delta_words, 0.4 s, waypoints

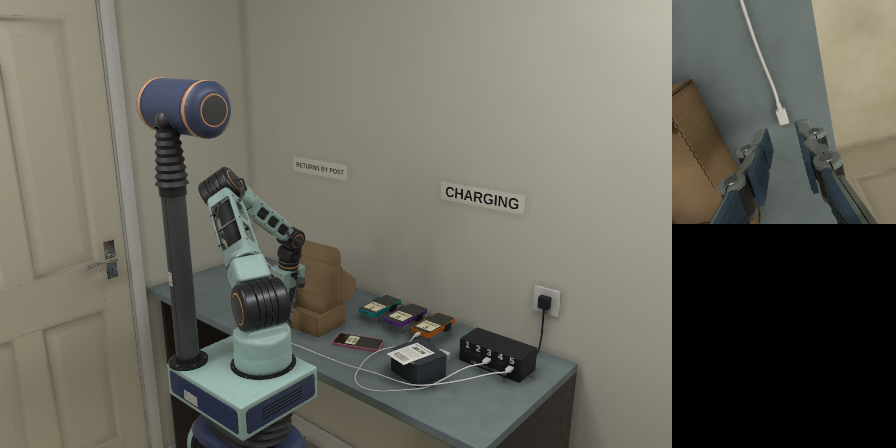R -177 851 1795, -12 99 10, -67 -1 -74, 26. Base. Camera 938, 0 29 96, 100 1 0

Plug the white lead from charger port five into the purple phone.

R down 66 away 2 tipnear 7 cw 2 tipright 7 B500500500
